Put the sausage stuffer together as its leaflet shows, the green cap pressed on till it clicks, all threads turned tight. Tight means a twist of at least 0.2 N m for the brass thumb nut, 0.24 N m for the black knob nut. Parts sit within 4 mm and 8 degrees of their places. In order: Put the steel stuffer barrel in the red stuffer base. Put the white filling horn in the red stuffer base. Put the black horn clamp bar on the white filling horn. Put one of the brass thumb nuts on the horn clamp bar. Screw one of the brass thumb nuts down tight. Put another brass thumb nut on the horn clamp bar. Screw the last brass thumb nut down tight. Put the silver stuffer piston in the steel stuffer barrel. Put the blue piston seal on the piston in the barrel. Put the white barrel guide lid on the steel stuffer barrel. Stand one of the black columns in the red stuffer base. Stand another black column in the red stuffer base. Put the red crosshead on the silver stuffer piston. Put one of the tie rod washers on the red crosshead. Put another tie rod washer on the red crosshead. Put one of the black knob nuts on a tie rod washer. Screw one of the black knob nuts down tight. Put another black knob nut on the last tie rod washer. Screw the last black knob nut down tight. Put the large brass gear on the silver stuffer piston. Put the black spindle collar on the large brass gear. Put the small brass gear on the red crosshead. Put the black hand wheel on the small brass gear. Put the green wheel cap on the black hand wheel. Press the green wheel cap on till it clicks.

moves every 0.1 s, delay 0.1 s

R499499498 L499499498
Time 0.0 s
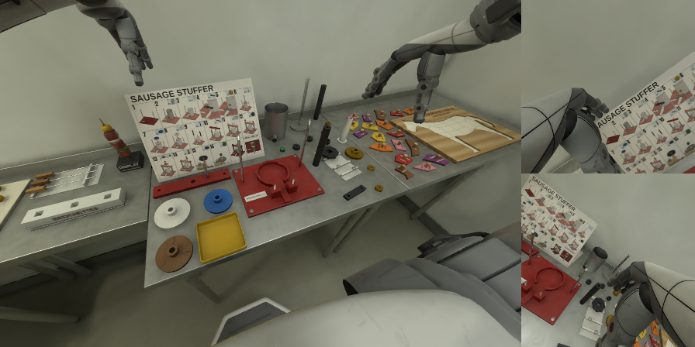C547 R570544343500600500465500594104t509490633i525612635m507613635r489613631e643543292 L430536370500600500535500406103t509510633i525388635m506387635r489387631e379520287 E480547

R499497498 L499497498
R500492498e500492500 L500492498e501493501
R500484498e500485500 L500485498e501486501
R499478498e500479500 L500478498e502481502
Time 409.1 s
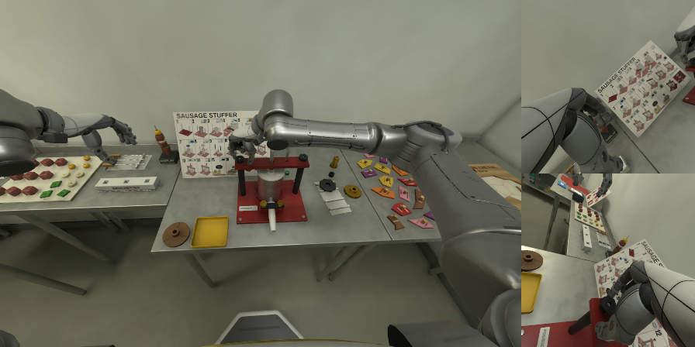C546 R485603368499600500414499551026t514524634i515584636m507547580r489543571e595563332 L401580352504598517479517404060t512487634i525411635m507411636r489410632e351525242 E497546

R499501505
R498500504
R499499502i503473492
R502499501i503478493
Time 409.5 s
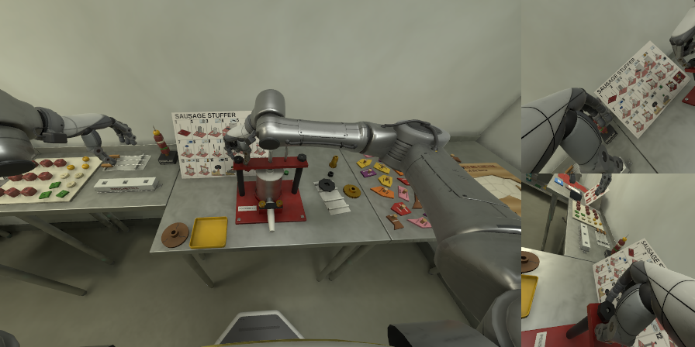C546 R480603369500600500415500553021t514521634i516571634m507547580r489543571e589563333 L400580352504598517479517404060t512487634i525411635m507411636r489410632e350525241 E497546

R504498500i502482494
Ri502485495
Ri501487496
Ri501488497
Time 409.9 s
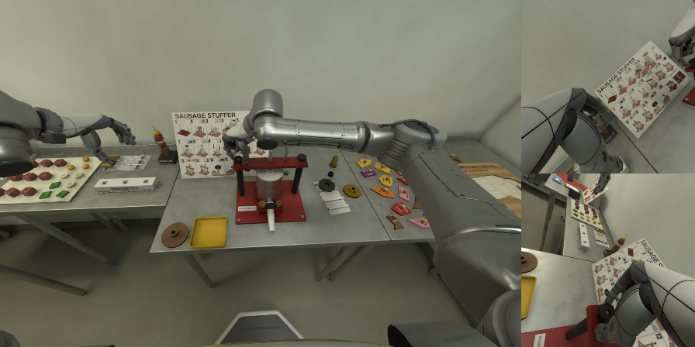C546 R480603369500600500415500553021t514521634i516571634m507547580r489543571e588563334 L400580351504598517479517404060t512487634i525411635m507411636r489410632e350524241 E497546

Ri500490498
Ri500492498
Ri500493498
Ri500495499
Ri500496499
Ri500498499
Ri500499499
Ri500500499
Ri499501500
R502496500i499502501
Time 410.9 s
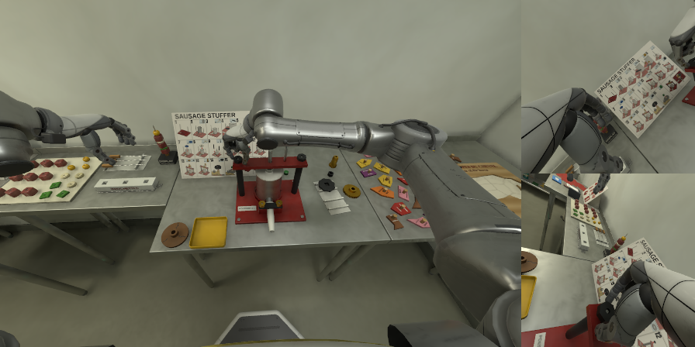C546 R480603369500600500416500554023t514521634i516575634m507547580r489543571e588563334 L400580352504598517479517404060t512487634i525411635m507411636r489410632e349524241 E497546

R502487499i499503501
R501481499i500503500
R501486499i501504500
hold
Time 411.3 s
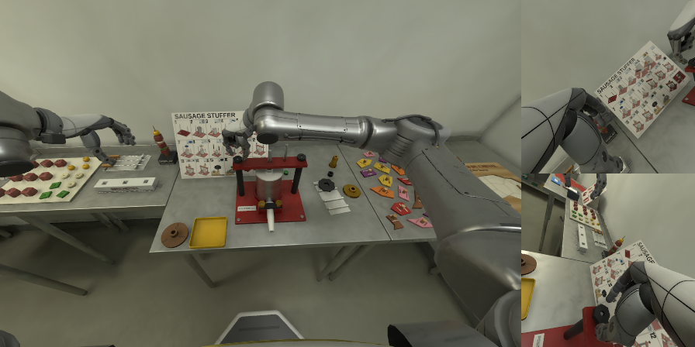C546 R480598369500600500416500554025t514521634i516579635m507547580r489543571e588560334 L400580352504598517479517404060t512487634i525411635m507411636r489410632e349524241 E497546

hold
R501499499
Rt500499500i500501501
Rt499495501i501507502m499500507
Rt497485501i504514502m498507528
Rt496476500i505524500m498535549
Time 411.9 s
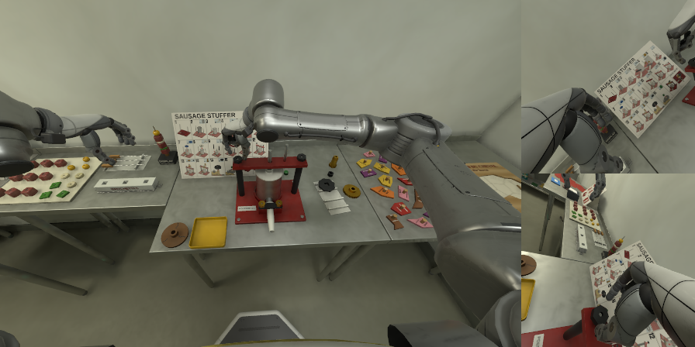C546 R480598369500600500416500554036t513515635i518588637m507547591r489543571e588559334 L400580352504598517479517404060t512487634i525411635m507411636r489410632e349524241 E497546

Rt496476498i506522498m498558544
Rt498483497i506514498m501550523
Rt499492498i504507498m503530504
Rm502514500
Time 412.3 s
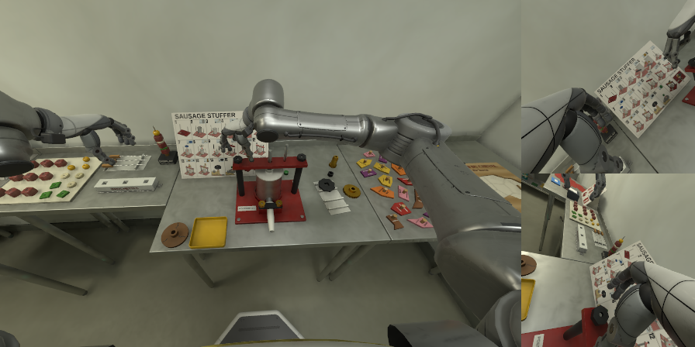C546 R480598369500600500416500554098t509492633i525610635m505603635r489543571e588559334 L400580352504598517479517404060t512487634i525411635m507411636r489410632e349524241 E497546

hold
Ri500501500
R503495499t501506501i500494501m500495500
R507485499500501500500t501509501i500490501m500490500
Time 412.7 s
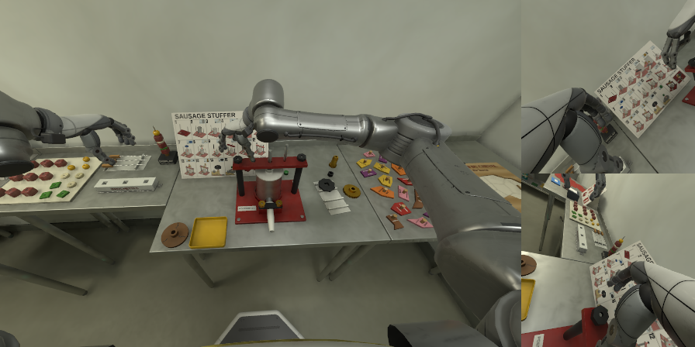C546 R480597369500600500416500554103t509491633i526611635m506611635r489543571e588559334 L400580352504598517479517404060t512487634i525411635m507411636r489410632e349524241 E497546

R517478500500504500500t502511500i500489500m500488500
R535478500500508500500t502511500i500490500m500489500
R550481501500511500500t502510500i500490500m500489500
R556483501500511500500t502510500i500490500m500489500e541487482
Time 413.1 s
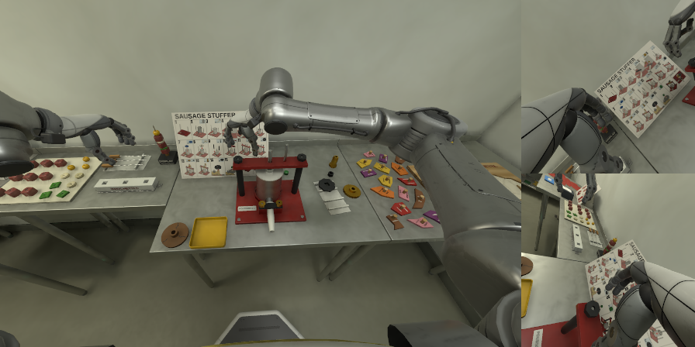C546 R491590370500600501420500561077t511504634i525597635m506598635r489543571e599554331 L400580352504598517479517404060t512487634i525411635m507411636r489410632e350524241 E497546

R556483501499512500500t501506500i500496500m500494500e540485480
R554483502499512500500t500508500i500497500m500497500r500500499e538484478
R554483502500512500500t500500501i500499500r500500501
R555483502500512500500t500502500i500496500m500496500r500500501
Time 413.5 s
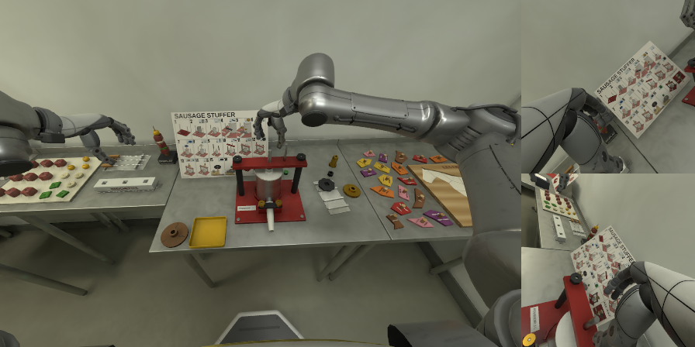C546 R513582371499600501432499574060t513514634i525590635m506590635r489543571e616548321 L399580352504598517479517404060t512487634i525411635m507411636r489410632e349524241 E497546

R556487501499512499500t500507500i500496500r500500499
R556491501499512499500t502523496i499490499m500490498r500500497
R557496501500512499500t500499500i500499500m500499500r499500500
R557500502500512500500t499493500r500500501
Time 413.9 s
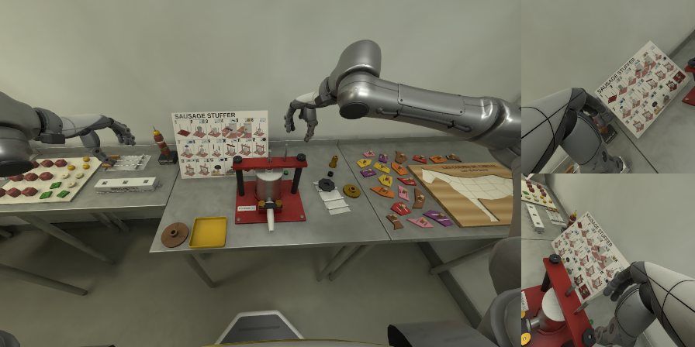C546 R537578372499600500446499584040t515527633i525583635m506582634r489543570e630544307 L399580352504598517479517404060t512487634i525411635m507411636r489410632e349524241 E497546

R555507502500512500500
R548521501500511500500
R542533501500509499500
R538540501500508499500e513509479
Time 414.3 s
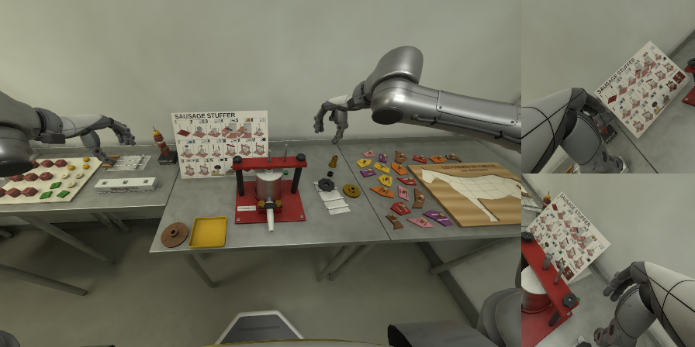C546 R558584373499600501461499592054t513515634i525586635m506586635r489543571e640545294 L399580352504598517479517404060t512487634i525411635m507411636r489410632e349525241 E497546

R536542501500508500500
R536543500500508500500
R536544500500508500500
R536544500500508499500
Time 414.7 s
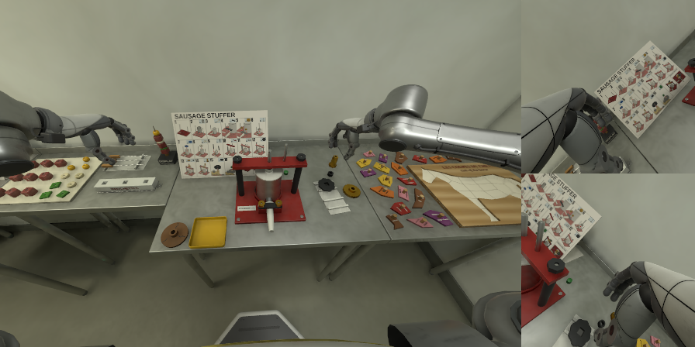C546 R574602374499600500472500596055t513515634i525586635m506586635r489543571e645549285 L399580352504598517479517404060t512487634i525411635m507411636r489410632e349524241 E497546

R535543500500508499500
R535543501501508500500
R535543500501508500500
R535543500500508500500
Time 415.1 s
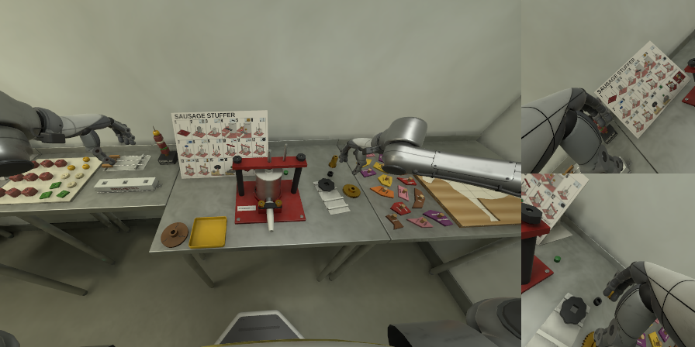C546 R589621375499600500484500599055t513515634i525586635m506586635r489543571e648556279 L399580352504598517479517404060t512487634i525411635m507411636r489410632e349525241 E497546

R533542500500507500500
R528539500501506500500
R521534500501505499500e499517497
R510527499
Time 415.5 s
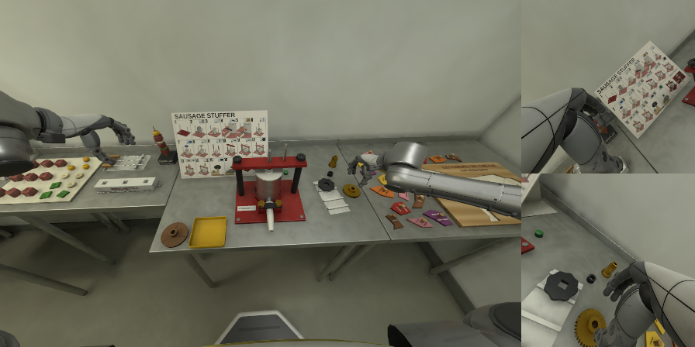C546 R602639375499600500493500600055t513515634i525586635m506586635r489543571e648564276 L399580352504598517479517404060t512487634i525411635m507411636r489410632e348524241 E497546

R502517499
R500508499
hold
R499499499
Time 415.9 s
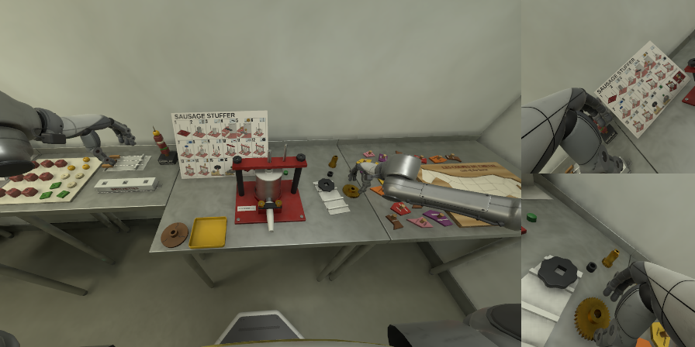C546 R604645375500600500495500600055t513515634i525586635m506586635r489543571e648567276 L399580352504598517479517404060t512487634i525411635m507411636r489410632e349525241 E497546

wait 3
R499499499
R498499499
hold
hold
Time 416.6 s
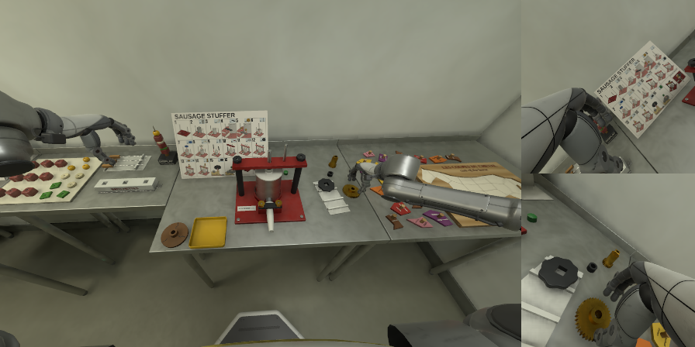C546 R603646375500600500495500600055t513515634i525586635m506586635r489543571e648567276 L399580352504598517479517404060t512487634i525411635m507411636r489410632e349525241 E497546

hold
R500506499t501503500i500497500m500498500
R500513499t501507500i500494500m500494500
R500515499t502510500i500491500m500491500
